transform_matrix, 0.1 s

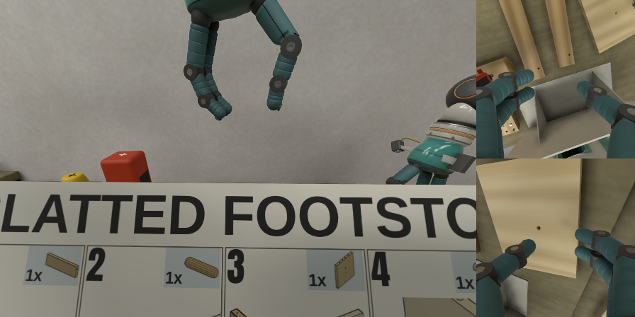R 502 -349 838, -7 30 -95, 19 -93 -31, 46, tips 0 -32 145, 12 30 146, -12 30 146. L 420 -9 1056, 6 -19 -98, -32 -93 16, 50, tips 0 34 145, 12 -33 146, -12 -33 146. Base. Head 0 22. Camera 201 0 1069, 93 0 -38, 0 -100 0
right matrix: 0.979 0.192 -0.071 0.502 0.205 -0.930 0.304 -0.349 -0.007 -0.312 -0.950 0.838; gripper: 0.046; thumb: 0.000 -0.032 0.145; index: 0.012 0.030 0.146; middle: -0.012 0.030 0.146
left matrix: 0.945 -0.321 0.060 0.420 -0.305 -0.934 -0.185 -0.009 0.115 0.157 -0.981 1.056; gripper: 0.050; thumb: 0.000 0.034 0.145; index: 0.012 -0.033 0.146; middle: -0.012 -0.033 0.146
base: 0.000 0.000 0.000
head: 0.002 0.385

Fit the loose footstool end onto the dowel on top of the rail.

right matrix: 0.979 0.192 -0.072 0.502 0.205 -0.930 0.305 -0.349 -0.008 -0.313 -0.950 0.838; gripper: 0.050; thumb: 0.000 -0.034 0.145; index: 0.012 0.033 0.146; middle: -0.012 0.033 0.146
left matrix: 0.972 -0.226 0.061 0.432 -0.208 -0.954 -0.214 -0.055 0.107 0.195 -0.975 1.036; gripper: 0.051; thumb: 0.000 0.034 0.146; index: 0.012 -0.034 0.147; middle: -0.012 -0.034 0.147
